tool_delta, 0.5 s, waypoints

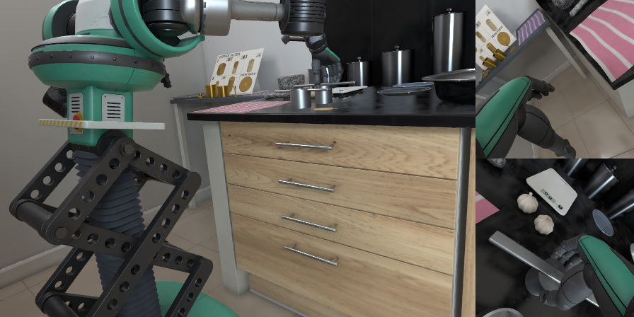R 290 77 1234, 0 100 0, 62 1 78, 51, tips 15 10 124, 22 77 126, 4 77 126, -12 69 121, -28 70 109. L -334 18 1450, 0 100 0, -69 0 -72, 96, tips 15 12 123, 21 -106 124, 4 -106 125, -13 -107 122, -28 -104 102. Base. Camera 955, -3 24 97, 99 11 0

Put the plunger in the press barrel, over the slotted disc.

R502494444500500501485t502535492i499479495m500486497r500500500l500501500 L500500500 B500500500
